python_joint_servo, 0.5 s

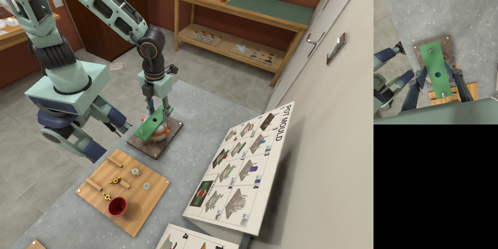R joints 43 19 40 118 -17 49 -66, 432 -65 962, 0 0 -100, 95 -31 0, 55. Torso joints 343. Base. Camera 602 -495 1482, -8 61 -79, 98 20 6
arm.servo_j([0.755, 0.335, 0.690, 2.054, -0.289, 0.848, -1.149])
arm.gripper.move(0.055)
torso.move(0.343)
base.move(0.000, 0.000, 0.000)

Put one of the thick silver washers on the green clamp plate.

arm.servo_j([0.751, 0.340, 0.689, 2.047, -0.291, 0.860, -1.147])
arm.gripper.move(0.067)
